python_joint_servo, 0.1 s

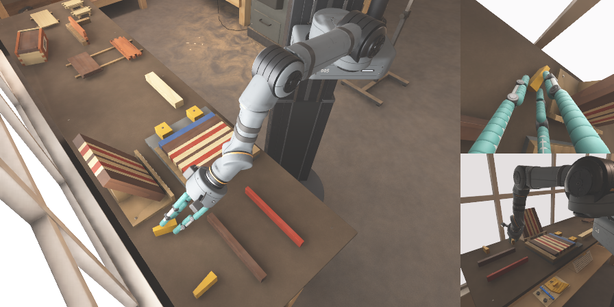R joints -6 57 78 83 31 -31 88, 544 -487 37, 28 -64 -71, 28 -65 70, 37. Torso joints 935. Base. Camera 946 -311 863, -62 0 -78, 0 100 0
arm.servo_j([-0.097, 1.003, 1.364, 1.452, 0.534, -0.544, 1.540])
arm.gripper.move(0.037)
torso.move(0.935)
base.move(0.000, 0.000, 0.000)

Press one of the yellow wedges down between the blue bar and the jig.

arm.servo_j([-0.098, 1.004, 1.364, 1.453, 0.533, -0.545, 1.541])
arm.gripper.move(0.022)
